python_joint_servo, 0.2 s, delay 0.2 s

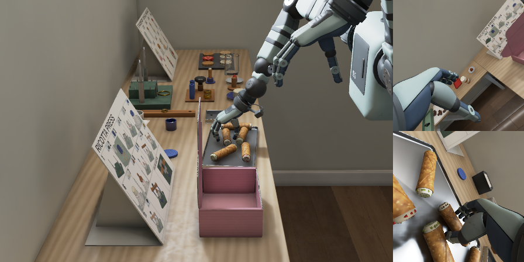R joints 111 61 12 104 -1 24 -72, 454 -397 870, 1 -13 -99, 99 11 0, 44, tips 12 11 105, 18 68 106, 3 68 105, -10 68 102. L joints 166 1 -84 98 -77 -37 -11, 335 465 1349, 0 0 -100, -100 0 0, 81, tips 13 10 103, 18 -89 104, 3 -89 105, -11 -90 102. Torso joints 840. Base. Camera 491 1387 1638, 3 -92 -39, -100 -3 -2
right.servo_j([1.945, 1.058, 0.214, 1.823, -0.017, 0.420, -1.248])
right.gripper.move(0.044)
right.move_thumb(0.012, 0.011, 0.105)
right.move_index(0.018, 0.068, 0.106)
right.move_middle(0.003, 0.068, 0.105)
right.move_ring(-0.010, 0.068, 0.102)
left.servo_j([2.890, 0.022, -1.472, 1.705, -1.352, -0.651, -0.195])
left.gripper.move(0.081)
left.move_thumb(0.013, 0.010, 0.103)
left.move_index(0.018, -0.089, 0.104)
left.move_middle(0.003, -0.089, 0.105)
left.move_ring(-0.011, -0.090, 0.102)
torso.move(0.840)
base.move(0.000, 0.000, 0.000)

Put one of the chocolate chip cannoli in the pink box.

right.servo_j([1.937, 1.057, 0.215, 1.818, -0.025, 0.420, -1.249])
right.gripper.move(0.036)
right.move_thumb(0.012, 0.016, 0.105)
right.move_index(0.018, 0.063, 0.106)
right.move_middle(0.003, 0.063, 0.105)
right.move_ring(-0.010, 0.063, 0.102)
